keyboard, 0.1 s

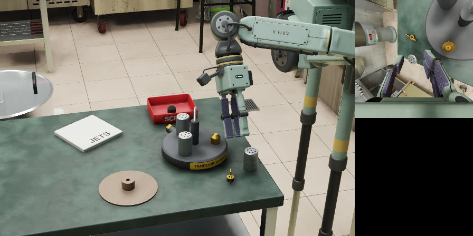R 148 708 1201, 13 84 -52, -31 54 78, 48. Base. Camera 803, 0 49 87, 100 0 0

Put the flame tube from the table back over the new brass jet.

> d3 f1 s2 k3 q9 j6
